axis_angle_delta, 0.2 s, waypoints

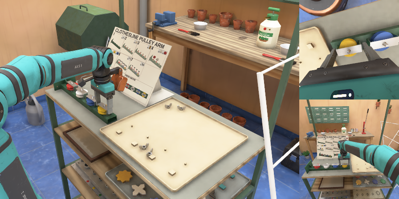R 449 237 52, 0 0 -100, -7 100 0, 80. Camera -21 -685 667, 53 69 -49, 80 -61 2

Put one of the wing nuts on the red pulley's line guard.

position: 0.5 -0.4 3.8; rotation: 0.80 -0.59 -0.07 0.1
